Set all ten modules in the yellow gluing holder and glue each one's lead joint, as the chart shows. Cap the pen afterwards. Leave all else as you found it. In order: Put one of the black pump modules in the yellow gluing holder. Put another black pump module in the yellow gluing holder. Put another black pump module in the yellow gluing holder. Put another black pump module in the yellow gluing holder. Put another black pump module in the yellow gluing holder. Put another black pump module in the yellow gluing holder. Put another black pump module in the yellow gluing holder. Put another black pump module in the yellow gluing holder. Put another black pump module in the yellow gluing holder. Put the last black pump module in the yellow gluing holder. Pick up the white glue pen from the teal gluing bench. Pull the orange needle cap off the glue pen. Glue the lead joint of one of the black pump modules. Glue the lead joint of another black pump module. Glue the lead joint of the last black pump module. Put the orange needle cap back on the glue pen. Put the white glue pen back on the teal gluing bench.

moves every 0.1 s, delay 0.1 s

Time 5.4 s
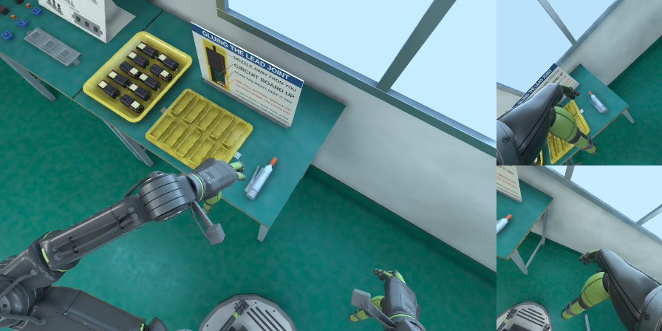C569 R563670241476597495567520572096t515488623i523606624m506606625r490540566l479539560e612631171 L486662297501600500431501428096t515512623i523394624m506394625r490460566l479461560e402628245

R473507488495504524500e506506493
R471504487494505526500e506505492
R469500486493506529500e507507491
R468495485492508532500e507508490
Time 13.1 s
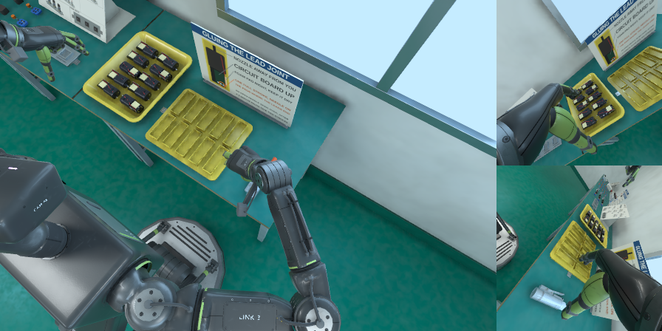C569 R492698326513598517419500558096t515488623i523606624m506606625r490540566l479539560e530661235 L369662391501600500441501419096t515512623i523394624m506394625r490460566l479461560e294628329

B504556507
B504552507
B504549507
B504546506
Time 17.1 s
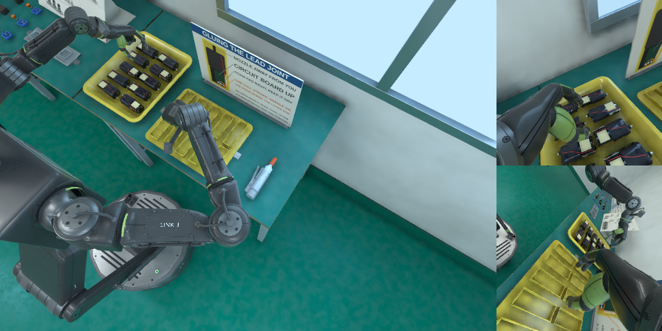C569 R444708367511598518416499555062t515508625i524586626m506586625r490541567l479539560e489666277 L397717452529593479442499418048t515484624i524422625m507422625r490459566l478461560e305696406

R499503500 L540523515498500495500
R498503499 L526521510
R498502499 L514518506
L504510503
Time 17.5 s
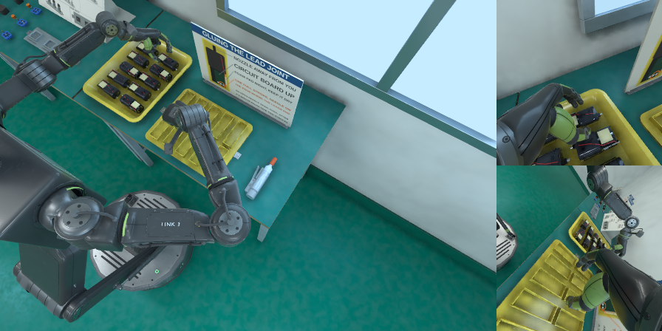C569 R444710367511598518416499555062t515508625i524586626m506586625r490541567l479539560e488666278 L415727458534591475441499419048t515484624i524422625m507422625r490459566l478461560e323698406

hold
R499499500 L498500500500500499500
hold
hold
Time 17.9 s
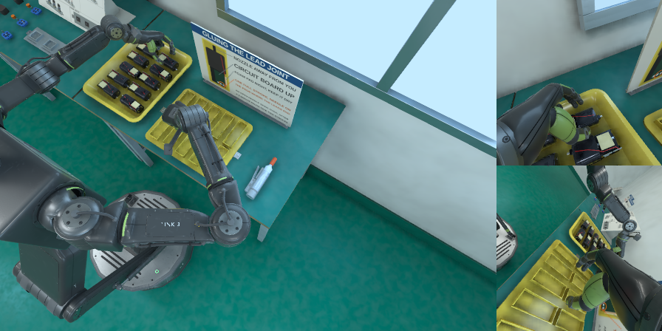C569 R443711367511598518416499555062t515508625i524586626m506586625r490541567l479539560e488667278 L417730458534591475442500419048t515484624i524422625m507422625r490459566l478461560e325698405

hold
R499499499
R498499499 L499498499
R498499499 L498497499
R498499499
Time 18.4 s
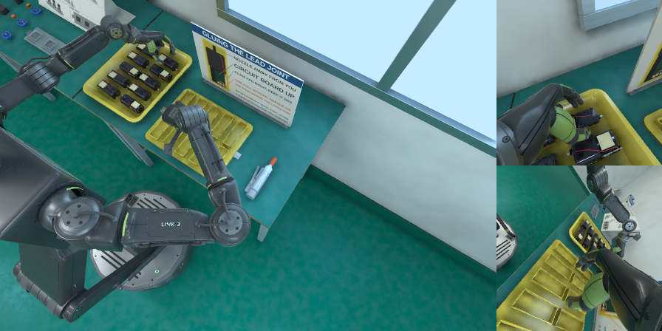C569 R443711367511598518416499555062t515508625i524586626m506586625r490541567l479539560e488667278 L417730458535590475442500419048t515484624i524422625m507422625r490459566l478461560e325699405

hold
hold
L499503501500499500500
L499508502500498499500t501494500i500503500m499502500r500500499l500500499
L499511502t500499500i500501500m499500500r500501500l501500500
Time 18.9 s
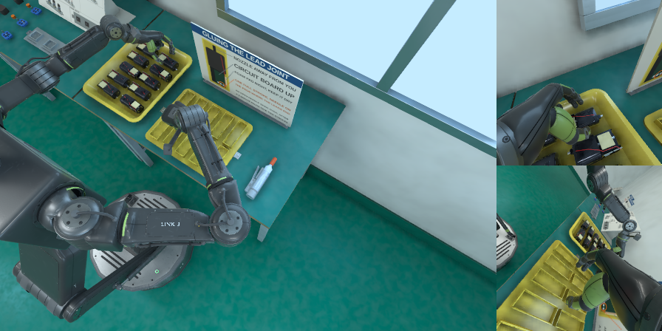C569 R443711367511598518416499555062t515508625i524586626m506586625r490541567l479539560e488667278 L416730459535590475442500418048t515484624i524422625m507422625r490459566l478461560e324699405

L499510501t501492500i500504500m500503500r500500499l501500499
L500509500t500502500i501500500m500501500r500500501l501500500
L500508499i500499500
L500506499i500499500l500500501
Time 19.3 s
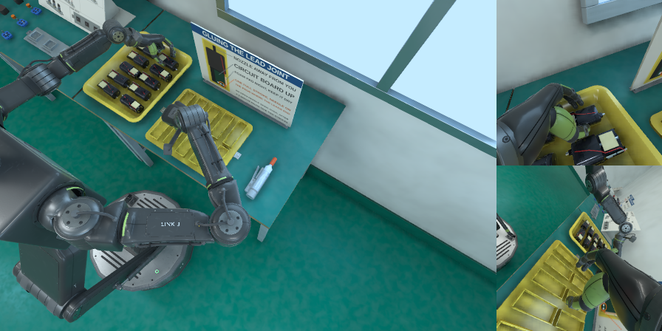C569 R443711367511598518416499555062t515508625i524586626m506586625r490541567l479539560e488667278 L416735460536590476443500418040t515479624i524425625m506424625r490460565l479461559e325700404

L499504500
L499502500
Lm500498501
hold
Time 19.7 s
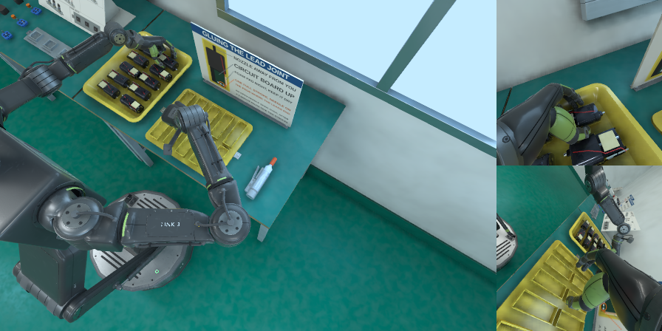C569 R443711367511598518416499555062t515508625i524586626m506586625r490541567l479539560e488667278 L417737460536590476443501418044t515483624i524424625m506425625r490460566l479461560e325701404

Lm500497501
R499499501499501501500 Lt500495500i500505500m500504501
R498497507497504502500 Lm500504500
R497495514495508503500 Li500505500m500505500
R496494519494511504500 Li500502500m500502499
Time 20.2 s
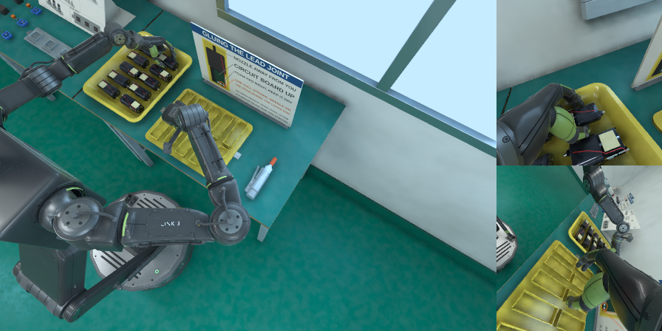C569 R443710368510598516418499557062t515508625i524586626m506585625r490541567l479539560e488667279 L417738460536590476443501418039t515481624i524427626m506427626r490460566l479461560e325701404

R495493521493513504500 Lt501488498i499505499m500506498r500500497l500500498
R495492523492514505500e496493530 Lt501479496i499509498m500509497l500500497
R495492525491514505500e495492531 Lt502477495i499510498m499510497r500500497l501500497
R495492526491515505500 Li499511498m499512497r500500497l501500497
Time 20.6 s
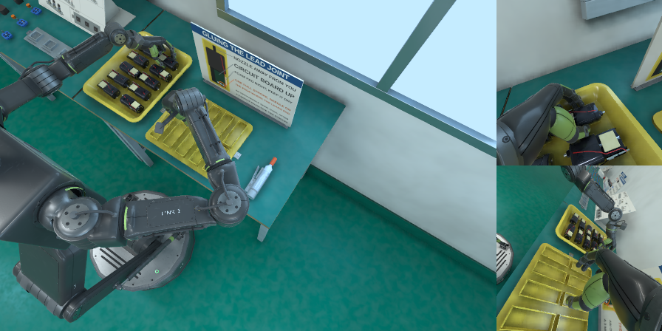C569 R441708377505600504429501571062t515508625i524586626m506585625r490541567l479539560e487665290 L417738460536590476443500418037t515480624i524428625m507428625r490460564l479461558e325701404

R495493525491515505500 L499497499t502478494r500500497
R495492525492515506500 L499490499r500500497l500500498
R495492524492515505500 L500481498501500500500i499511497r500500497l500500498
R495491525492515505500 L500474495504500499500
